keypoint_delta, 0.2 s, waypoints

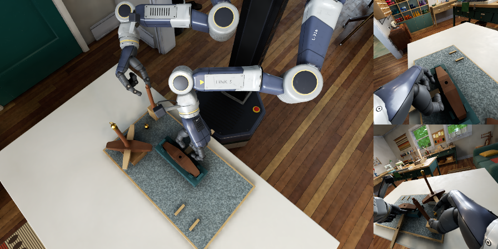R -154 596 412, 57 57 -59, -72 0 -70, 12, tips 15 27 124, 15 66 126, 6 43 74, -10 40 66, -22 39 59. L -11 678 225, -29 93 -24, -71 -4 70, 17, tips 17 -25 107, 17 -69 107, 6 -44 67, -10 -41 59, -22 -40 53. Base. Camera 733, -2 90 43, 100 2 0

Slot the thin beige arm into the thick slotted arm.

R500500500497500497504500503t500500500i499501500m500500499r500500499l501500500 L500494500497500503503500497t500501500i500498500m500501507r500500505l502502506 B499500500
